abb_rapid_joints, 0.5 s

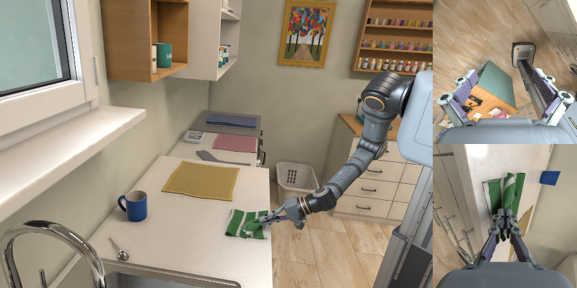R joints -41 11 113 -52 -48 -7, 323 -393 41, 56 -61 -56, 41 -39 83, 3. L joints 4 146 110 145 -77 11, 402 339 511, 0 0 -100, 0 -100 0, 106. Torso joints 928. Camera 1002 174 690, -56 -74 -38, -81 59 6
T_ROB_R: MoveAbsJ [-41.5,11.1,112.8,-52.0,-48.1,-6.5], vmax, fine, tool0;
T_ROB_R: g_MoveTo 2.5;
T_ROB_L: MoveAbsJ [3.6,145.9,110.0,145.0,-77.2,11.3], vmax, fine, tool0;
T_ROB_L: g_MoveTo 106.0;
Set_torso [927.5];

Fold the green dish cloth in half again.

T_ROB_R: MoveAbsJ [-41.2,10.4,111.9,-53.0,-47.4,-6.1], vmax, fine, tool0;
T_ROB_R: g_MoveTo 29.6;
